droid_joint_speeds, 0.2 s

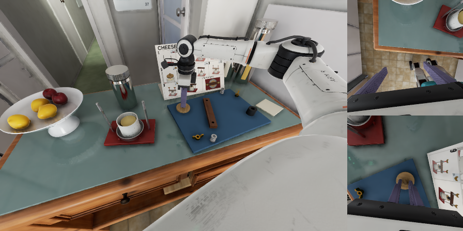R joints 94 51 -96 84 93 -88 -18, 521 -330 53, 0 0 -100, 77 -64 0, 24. L joints -22 125 45 118 -53 89 -132, 347 272 229, 0 0 -100, 0 -100 0, 128. Torso joints 386. Base. Head -31 46. Camera 139 -42 456, 59 -36 -72, -52 -86 0

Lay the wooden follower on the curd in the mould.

[-0.10, 0.00, -0.01, 0.00, -0.05, 0.10, 0.00, 0.81, 0.00, 0.00, 0.00, 0.00, 0.00, 0.00, 0.00, 0.00, 0.000, 0.000, 0.000, 0.00, 0.00, 0.00]
